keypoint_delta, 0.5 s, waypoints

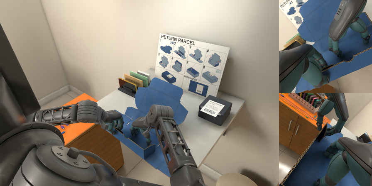R -44 689 607, 0 100 1, -72 -1 70, 74, tips 18 0 124, 22 90 125, 4 87 124, -12 91 122. L -155 661 632, 1 100 2, -59 2 -80, 14, tips 12 -34 122, 20 -60 124, 4 -66 124, -12 -64 122. Base. Camera 1525, -4 58 81, 100 8 0

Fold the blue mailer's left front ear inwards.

R502520495499498500505500494t497504501i499499501m500502501r500500500 L497458510505500504499500496t499501501i500499501m500500500r500499500 B500500500
